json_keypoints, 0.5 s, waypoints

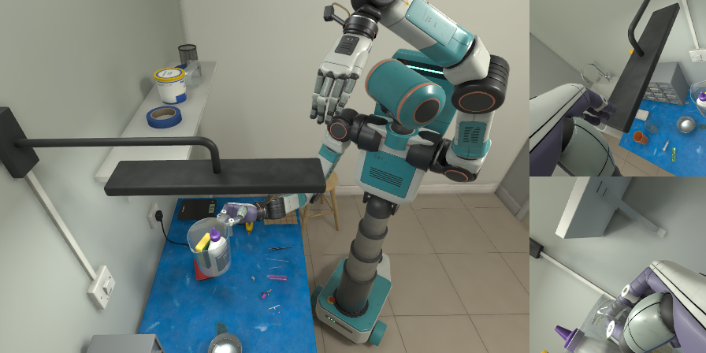R 561 -328 394, 94 24 24, 23 -97 7, 0, tips 15 42 120, 22 54 121, 5 45 118, -8 30 64, -17 31 57. L 444 -82 810, 0 0 -100, -100 0 0, 93, tips 15 10 122, 21 -103 119, 4 -105 123, -13 -106 119, -28 -102 98. Camera 1004 165 1108, -62 -46 -63, -59 81 -1
{"right": {"points": [448.5, -357.1, 365.0, 559.0, -318.2, 393.1, 563.6, -337.6, 394.6], "thumb": [15.5, 42.3, 119.5], "index": [21.7, 54.2, 120.9], "middle": [5.0, 45.1, 118.2], "ring": [-7.7, 29.5, 63.6], "little": [-17.4, 30.5, 56.7]}, "left": {"points": [444.6, -81.9, 930.4, 387.8, -81.9, 810.5, 500.9, -81.9, 810.3], "thumb": [15.0, 9.7, 122.0], "index": [21.2, -103.4, 119.1], "middle": [4.0, -104.9, 122.9], "ring": [-12.5, -105.6, 119.4], "little": [-28.4, -101.5, 98.4]}}

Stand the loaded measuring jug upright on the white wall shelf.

{"right": {"points": [402.8, -287.5, 472.9, 519.4, -287.9, 502.8, 517.2, -307.7, 504.3], "thumb": [14.6, 66.2, 107.5], "index": [20.6, 40.5, 115.6], "middle": [5.0, 39.4, 114.1], "ring": [-7.9, 29.2, 63.1], "little": [-16.4, 30.8, 57.7]}, "left": {"points": [444.1, -81.5, 930.6, 387.5, -81.5, 810.6, 500.6, -81.5, 810.6]}}
